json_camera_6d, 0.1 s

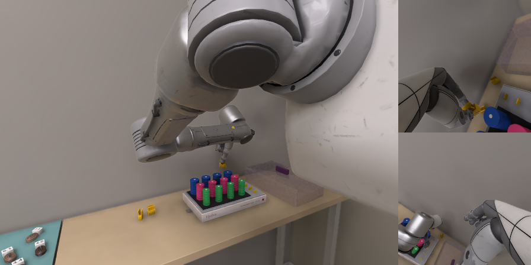R 246 -232 746, 3 98 21, -43 -18 88, 104, tips 9 -10 133, 25 112 135, 7 113 135, -11 113 131. L 102 117 955, -18 95 26, -5 25 -97, 1, tips 17 -38 134, 18 -62 135, 7 -49 68, -11 -46 61. Base. Camera 466, -2 -98 -21
{"right": {"position": [0.246, -0.232, 0.746], "rotation": [-0.901, 0.113, -0.418, -0.433, -0.176, 0.884], "gripper": 0.104, "thumb": [0.009, -0.010, 0.133], "index": [0.025, 0.112, 0.135], "middle": [0.007, 0.113, 0.135], "ring": [-0.011, 0.113, 0.131]}, "left": {"position": [0.102, 0.117, 0.955], "rotation": [0.983, 0.183, -0.004, -0.051, 0.252, -0.966], "gripper": 0.001, "thumb": [0.017, -0.038, 0.134], "index": [0.018, -0.062, 0.135], "middle": [0.007, -0.049, 0.068], "ring": [-0.011, -0.046, 0.061]}, "base": [0.000, 0.000, 0.000]}

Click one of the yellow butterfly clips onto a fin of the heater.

{"right": {"position": [0.246, -0.232, 0.746], "rotation": [-0.901, 0.114, -0.418, -0.433, -0.176, 0.884], "gripper": 0.104, "thumb": [0.009, -0.010, 0.133], "index": [0.025, 0.112, 0.135], "middle": [0.007, 0.113, 0.135], "ring": [-0.011, 0.113, 0.131]}, "left": {"position": [0.124, 0.117, 0.959], "rotation": [0.975, 0.148, 0.163, 0.123, 0.246, -0.961], "gripper": 0.000, "thumb": [0.017, -0.049, 0.130], "index": [0.019, -0.052, 0.132], "middle": [0.007, -0.049, 0.067], "ring": [-0.011, -0.046, 0.061]}, "base": [0.000, 0.000, 0.000]}
